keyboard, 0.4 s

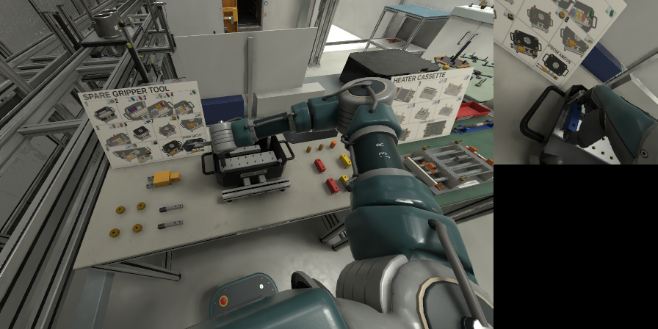R -97 498 424, 0 100 1, -21 -1 98, 34, tips 15 13 124, 15 78 125, 6 45 63, -10 43 56, -22 41 51. Base. Head -17 52. Camera 1423, 0 79 61, 100 0 0

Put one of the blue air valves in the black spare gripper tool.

> f2 s2 x15
